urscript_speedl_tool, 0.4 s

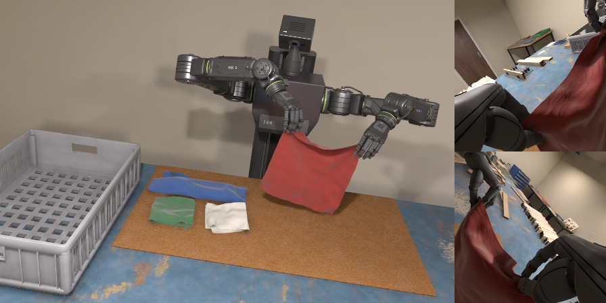R 254 501 1311, 16 97 -20, 60 -26 -76, 0, tips 15 38 102, 17 51 104, 2 38 105, -11 40 102, -24 41 91. L 463 552 1293, -36 93 -4, 45 21 87, 0, tips 12 -33 105, 18 -41 105, 3 -39 106, -10 -38 103, -23 -40 92. Base. Camera 807, 4 41 91, 99 -10 0

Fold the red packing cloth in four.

speedl(in_tool([0.006, -0.026, 0.024, 0.09, -0.01, 0.00]), a=5) # right
rq_move(255) # right
set_thumb([0.000, 0.000, 0.000]) # right
set_index([0.000, 0.000, 0.000]) # right
set_middle([0.000, 0.000, 0.000]) # right
set_ring([0.000, 0.000, 0.000]) # right
set_little([0.000, 0.000, 0.000]) # right
speedl(in_tool([0.005, -0.001, -0.056, 0.03, -0.34, 0.04]), a=5) # left
rq_move(255) # left
set_thumb([0.000, 0.000, 0.000]) # left
set_index([0.000, 0.000, 0.000]) # left
set_middle([0.000, 0.000, 0.000]) # left
set_ring([0.000, 0.000, 0.000]) # left
set_little([0.000, 0.000, 0.000]) # left
set_base([0.000, 0.000, 0.000])
